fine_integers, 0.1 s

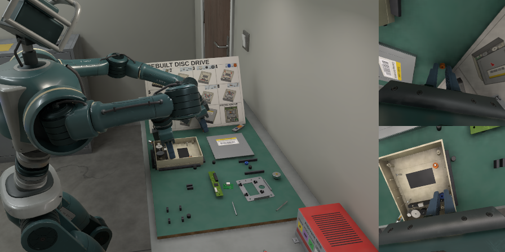R 412 -94 58, 17 -6 -98, -35 -94 0, 11. L 644 56 29, 30 -6 -95, 18 98 0, 19. Base. Camera -63 -1109 762, 42 78 -47, 87 -49 -3
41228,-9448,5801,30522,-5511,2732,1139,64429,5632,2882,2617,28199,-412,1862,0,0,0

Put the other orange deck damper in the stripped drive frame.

41128,-9460,5400,30567,-5524,2727,750,64445,5608,2701,2622,28189,-416,1862,-1,-3,-1
